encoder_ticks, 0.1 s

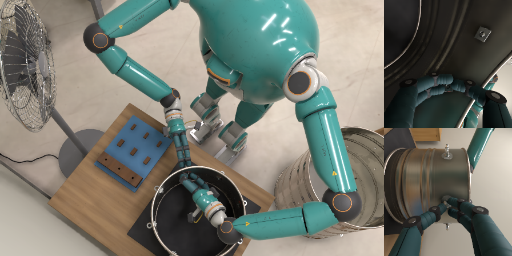R joints 100 34 -116 117 128 63 -53, 422 134 137, 50 87 0, -4 2 100, 1, tips 0 -11 146, 12 8 147, -12 7 147. L joints 73 81 -72 99 -20 56 -76, 442 165 131, -14 -90 -41, 39 -43 82, 3, tips 0 13 130, 12 0 127, -12 -13 131. Torso joints 421. Base. Camera 644 344 1253, -27 -24 -93, -74 68 4
3189,2440,725,3385,3504,2770,1448,1,0,-11,146,12,8,147,-12,7,147,2880,2966,1226,3170,1825,2686,1179,3,0,13,130,12,0,127,-12,-13,131,421,0,0,2048

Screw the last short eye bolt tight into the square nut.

3124,2464,793,3385,3494,2714,1698,0,0,5,138,12,-5,141,-12,-3,142,2880,2968,1227,3173,1825,2684,1180,0,0,4,124,12,-1,127,-12,-1,125,421,0,0,2048
